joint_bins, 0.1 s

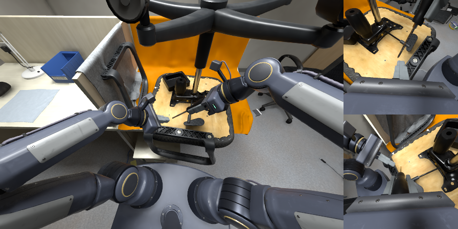R joints -68 -6 -37 110 11 61 -38, 322 -30 231, 9 63 -77, 91 -37 -20, 29. L joints -7 -21 11 138 25 34 118, 306 76 152, 44 -59 -68, -83 -55 -7, 0. Torso joints 317. Base. Head 9 54. Camera 42 11 571, 57 9 -81, 15 -99 0

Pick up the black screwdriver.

128 130 133 121 119 144 142 0 127 128 126 135 133 120 127 0 128 128 128 128 128 128
